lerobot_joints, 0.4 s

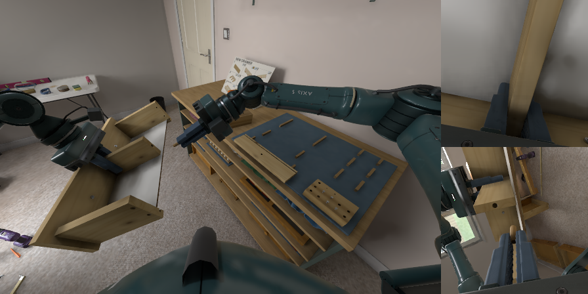R joints 94 32 -93 97 -35 48 29, 419 62 302, -24 84 -48, 10 -47 -88, 6. L joints 101 73 -98 113 111 -72 -48, 417 258 227, 7 -43 -90, -99 -10 -3, 14. Torso joints 466. Base. Head -5 42. Camera 113 -7 551, 74 -7 -67, -9 -100 0
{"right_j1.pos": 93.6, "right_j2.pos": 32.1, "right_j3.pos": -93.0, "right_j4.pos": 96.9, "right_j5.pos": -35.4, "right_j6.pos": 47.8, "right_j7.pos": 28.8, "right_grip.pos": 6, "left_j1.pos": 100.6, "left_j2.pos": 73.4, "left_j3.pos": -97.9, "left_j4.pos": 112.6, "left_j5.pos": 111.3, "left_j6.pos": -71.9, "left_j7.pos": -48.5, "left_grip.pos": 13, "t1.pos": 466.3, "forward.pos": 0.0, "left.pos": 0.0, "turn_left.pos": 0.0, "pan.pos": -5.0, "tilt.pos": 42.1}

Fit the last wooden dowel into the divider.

{"right_j1.pos": 91.7, "right_j2.pos": 25.1, "right_j3.pos": -91.7, "right_j4.pos": 92.6, "right_j5.pos": -35.2, "right_j6.pos": 42.8, "right_j7.pos": 29.4, "right_grip.pos": 0, "left_j1.pos": 100.9, "left_j2.pos": 73.6, "left_j3.pos": -97.7, "left_j4.pos": 112.7, "left_j5.pos": 111.6, "left_j6.pos": -72.1, "left_j7.pos": -48.5, "left_grip.pos": 0, "t1.pos": 466.6, "forward.pos": 0.0, "left.pos": 0.0, "turn_left.pos": 0.0, "pan.pos": -5.2, "tilt.pos": 42.1}
